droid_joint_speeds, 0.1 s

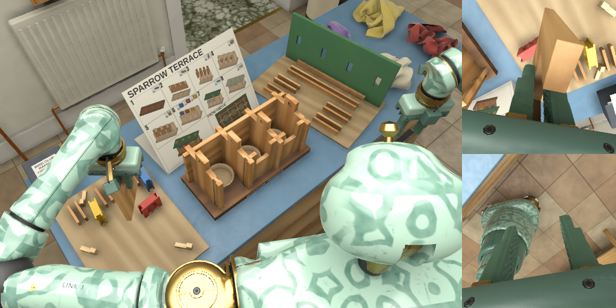R joints 107 65 -96 112 -121 114 10, 415 -322 265, 1 0 -100, -1 -100 0, 44. L joints 90 82 -74 119 139 -126 -106, 357 398 271, 1 1 -100, 15 99 1, 11. Torso joints 427. Base. Camera -79 210 1005, 55 -8 -83, -14 -99 0

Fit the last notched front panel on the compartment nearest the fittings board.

[-0.01, 0.00, 0.00, 0.00, 0.00, -0.01, 0.01, 0.60, 0.43, -0.40, -0.10, 0.38, 0.45, -0.23, 0.32, 1.00, 0.004, 0.000, 0.000, 0.00]
